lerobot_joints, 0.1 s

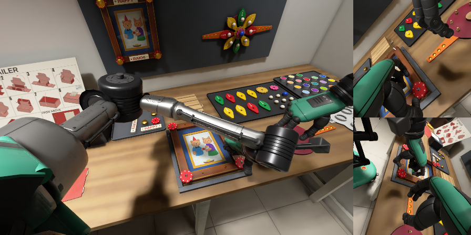R joints 97 30 -92 66 127 -80 -82, 546 -86 121, 0 0 -100, -40 91 0, 35, tips 15 22 124, 24 72 125, 7 72 125, -10 40 66, -21 39 60. L joints 88 24 -95 113 46 -104 118, 450 28 58, -1 1 -100, -86 -52 1, 33, tips 16 -15 108, 15 -81 108, 6 -44 74, -10 -41 64, -22 -40 59. Torso joints 225. Base. Head 30 35. Camera 141 44 482, 62 41 -67, 49 -87 -7
{"right_j1.pos": 97.0, "right_j2.pos": 30.5, "right_j3.pos": -92.0, "right_j4.pos": 66.5, "right_j5.pos": 126.6, "right_j6.pos": -80.3, "right_j7.pos": -82.0, "right_grip.pos": 37, "right_thumb_x.pos": 15.1, "right_thumb_y.pos": 21.6, "right_thumb_z.pos": 124.0, "right_index_x.pos": 23.9, "right_index_y.pos": 72.4, "right_index_z.pos": 125.3, "right_middle_x.pos": 6.5, "right_middle_y.pos": 71.7, "right_middle_z.pos": 125.3, "right_ring_x.pos": -9.7, "right_ring_y.pos": 39.8, "right_ring_z.pos": 65.8, "right_little_x.pos": -20.7, "right_little_y.pos": 39.2, "right_little_z.pos": 59.6, "left_j1.pos": 88.1, "left_j2.pos": 23.9, "left_j3.pos": -95.2, "left_j4.pos": 112.9, "left_j5.pos": 46.2, "left_j6.pos": -104.2, "left_j7.pos": 118.3, "left_grip.pos": 34, "left_thumb_x.pos": 16.3, "left_thumb_y.pos": -14.8, "left_thumb_z.pos": 107.6, "left_index_x.pos": 15.3, "left_index_y.pos": -81.5, "left_index_z.pos": 108.4, "left_middle_x.pos": 6.2, "left_middle_y.pos": -43.7, "left_middle_z.pos": 73.9, "left_ring_x.pos": -9.5, "left_ring_y.pos": -40.9, "left_ring_z.pos": 64.2, "left_little_x.pos": -21.7, "left_little_y.pos": -39.7, "left_little_z.pos": 58.8, "t1.pos": 224.9, "forward.pos": 0.0, "left.pos": 0.0, "turn_left.pos": 0.0, "pan.pos": 29.9, "tilt.pos": 34.9}

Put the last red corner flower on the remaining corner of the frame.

{"right_j1.pos": 96.9, "right_j2.pos": 30.3, "right_j3.pos": -92.0, "right_j4.pos": 66.3, "right_j5.pos": 126.6, "right_j6.pos": -80.3, "right_j7.pos": -82.0, "right_grip.pos": 37, "right_thumb_x.pos": 15.2, "right_thumb_y.pos": 21.1, "right_thumb_z.pos": 124.5, "right_index_x.pos": 23.8, "right_index_y.pos": 72.1, "right_index_z.pos": 125.0, "right_middle_x.pos": 6.4, "right_middle_y.pos": 71.1, "right_middle_z.pos": 124.9, "right_ring_x.pos": -9.8, "right_ring_y.pos": 39.8, "right_ring_z.pos": 66.3, "right_little_x.pos": -21.2, "right_little_y.pos": 38.7, "right_little_z.pos": 59.9, "left_j1.pos": 92.4, "left_j2.pos": 30.1, "left_j3.pos": -94.5, "left_j4.pos": 115.9, "left_j5.pos": 51.4, "left_j6.pos": -105.8, "left_j7.pos": 120.2, "left_grip.pos": 33, "left_thumb_x.pos": 16.2, "left_thumb_y.pos": -14.8, "left_thumb_z.pos": 107.6, "left_index_x.pos": 15.3, "left_index_y.pos": -78.6, "left_index_z.pos": 108.3, "left_middle_x.pos": 6.2, "left_middle_y.pos": -44.0, "left_middle_z.pos": 74.2, "left_ring_x.pos": -9.5, "left_ring_y.pos": -41.0, "left_ring_z.pos": 64.6, "left_little_x.pos": -20.7, "left_little_y.pos": -38.7, "left_little_z.pos": 59.8, "t1.pos": 226.0, "forward.pos": 0.1, "left.pos": -0.1, "turn_left.pos": 0.0, "pan.pos": 29.9, "tilt.pos": 34.8}
